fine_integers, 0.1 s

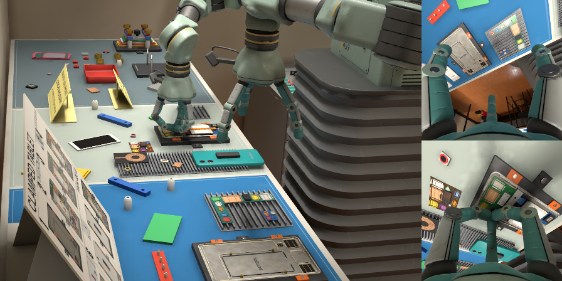R 469 -185 26, 0 0 -100, -100 -2 0, 0, tips 0 -8 130, 6 3 130, -6 4 131. L 410 262 221, 0 0 -100, 0 -100 0, 142, tips 0 82 147, 71 -41 147, -71 -41 147. Base. Camera 786 1410 696, -23 -89 -39, -97 22 6
46949,-18456,2645,22407,-21995,-3,0,0,-775,12995,648,346,13041,-633,374,13089,41018,26208,22054,-31410,-1,47,14210,0,8201,14657,7108,-4107,14653,-7108,-4105,14653,0,0,0

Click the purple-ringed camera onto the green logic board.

47091,-18222,4716,22876,-21495,-13,1417,0,-1575,13295,1348,846,13241,-1433,774,13289,40923,26188,22101,-31420,-2,29,14210,0,8202,14656,7109,-4107,14652,-7108,-4106,14653,-6,-2,0
